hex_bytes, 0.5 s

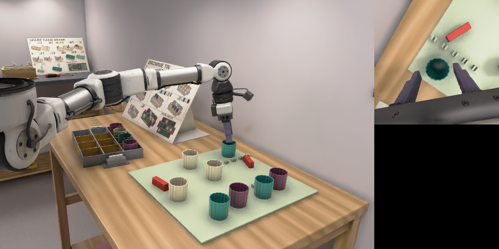R 154 384 1024, 21 98 -2, -14 1 -99, 62. Base. Camera 467, 1 32 95, 100 -3 0

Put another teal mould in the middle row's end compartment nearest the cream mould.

7B88129358008008009D7800800800
